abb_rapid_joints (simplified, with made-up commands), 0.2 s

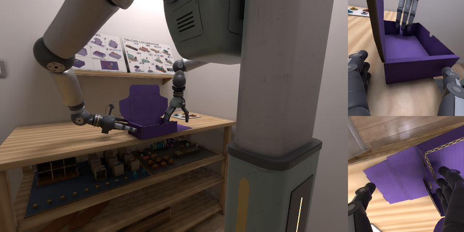R joints 81 36 -105 99 -69 -17 73, 516 -185 851, 11 -3 -99, 20 98 -1, 116, tips 0 -68 144, 23 66 146, 0 66 147, -23 66 147. L joints 57 30 -93 49 -42 64 109, 545 90 843, -16 -94 -30, -99 15 6, 126, tips 0 78 144, 23 -76 146, 0 -75 146, -23 -76 145. Torso joints 800. Base. Camera -278 398 1059, 80 -57 -18, -58 -82 1
T_ROB_R: MoveAbsJ [80.8,35.9,-105.4,99.1,-68.9,-17.0,73.3], v10, fine, tool0;
T_ROB_R: g_MoveTo 115.7;
T_ROB_R: Set_thumb [0.0,-67.5,144.4];
T_ROB_R: Set_index [23.0,66.2,146.5];
T_ROB_R: Set_middle [0.0,65.9,147.0];
T_ROB_R: Set_ring [-23.0,65.5,146.6];
T_ROB_L: MoveAbsJ [57.5,30.3,-92.6,48.7,-42.2,63.6,108.6], v10, fine, tool0;
T_ROB_L: g_MoveTo 126.1;
T_ROB_L: Set_thumb [0.0,78.0,143.6];
T_ROB_L: Set_index [23.0,-75.6,145.6];
T_ROB_L: Set_middle [0.0,-75.4,145.6];
T_ROB_L: Set_ring [-23.0,-76.0,145.5];
Set_torso [800.3];
Set_base [0.0,0.0,0.0];

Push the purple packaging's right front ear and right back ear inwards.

T_ROB_R: MoveAbsJ [80.5,42.8,-105.3,103.0,-67.6,-16.7,70.2], v200, fine, tool0;
T_ROB_R: g_MoveTo 116.3;
T_ROB_R: Set_thumb [0.0,-67.7,144.3];
T_ROB_R: Set_index [23.0,66.7,147.0];
T_ROB_R: Set_middle [0.0,66.2,146.9];
T_ROB_R: Set_ring [-23.0,65.6,146.6];
T_ROB_L: MoveAbsJ [57.5,30.3,-92.6,48.8,-42.2,63.5,108.6], v10, fine, tool0;
T_ROB_L: Set_thumb [0.0,77.8,143.7];
T_ROB_L: Set_index [23.0,-76.0,145.4];
T_ROB_L: Set_middle [0.0,-76.0,145.2];
T_ROB_L: Set_ring [-23.0,-76.0,145.1];
Set_base [0.0,-0.1,0.0];
